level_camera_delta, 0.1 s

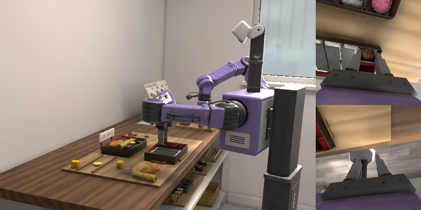R 252 408 1877, 0 100 0, 34 0 94, 42. L 43 479 1761, 0 100 0, 34 0 94, 42. Base. Camera 542, 1 17 99, 100 -4 0

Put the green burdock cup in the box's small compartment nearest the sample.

R500500500 L499487499 B500500500
